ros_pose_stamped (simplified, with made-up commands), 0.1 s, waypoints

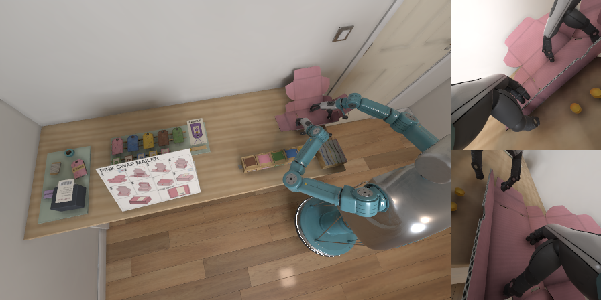R 669 -9 15, 7 -3 -100, 68 73 2, 96, tips 15 -11 122, 21 105 124, 4 106 125. L 597 179 37, 18 -1 -98, -98 8 -18, 42, tips 15 -18 124, 21 -75 125, 4 -76 125. Base. Camera 136 857 1151, 38 -15 -91, -32 -95 2
right_pose: {position: {x: 0.6687, y: -0.0085, z: 0.0149}, orientation: {x: 0.364, y: 0.931, z: -0.003, w: 0.040}}
right_gripper: {position: 0.0960}
right_thumb: {thumb_x: 0.0153, thumb_y: -0.0110, thumb_z: 0.1224}
right_index: {index_x: 0.0215, index_y: 0.1054, index_z: 0.1240}
right_middle: {middle_x: 0.0042, middle_y: 0.1064, middle_z: 0.1253}
left_pose: {position: {x: 0.5971, y: 0.1792, z: 0.0372}, orientation: {x: -0.675, y: 0.732, z: -0.064, w: 0.061}}
left_gripper: {position: 0.0421}
left_thumb: {thumb_x: 0.0150, thumb_y: -0.0185, thumb_z: 0.1244}
left_index: {index_x: 0.0211, index_y: -0.0752, index_z: 0.1251}
left_middle: {middle_x: 0.0043, middle_y: -0.0760, middle_z: 0.1249}
base: {forward: 0.0000, left: 0.0000, turn_left: 0.000}

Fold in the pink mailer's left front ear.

right_pose: {position: {x: 0.6633, y: -0.0080, z: 0.0006}, orientation: {x: 0.363, y: 0.931, z: -0.017, w: 0.030}}
right_thumb: {thumb_x: 0.0164, thumb_y: -0.0060, thumb_z: 0.1236}
right_index: {index_x: 0.0208, index_y: 0.1059, index_z: 0.1241}
right_middle: {middle_x: 0.0044, middle_y: 0.1124, middle_z: 0.1251}
left_pose: {position: {x: 0.5960, y: 0.1801, z: 0.0360}, orientation: {x: -0.670, y: 0.737, z: -0.064, w: 0.061}}
left_gripper: {position: 0.0417}
left_thumb: {thumb_x: 0.0152, thumb_y: -0.0187, thumb_z: 0.1245}
left_index: {index_x: 0.0211, index_y: -0.0750, index_z: 0.1251}
left_middle: {middle_x: 0.0042, middle_y: -0.0763, middle_z: 0.1250}
base: {forward: 0.0001, left: -0.0001, turn_left: 0.000}
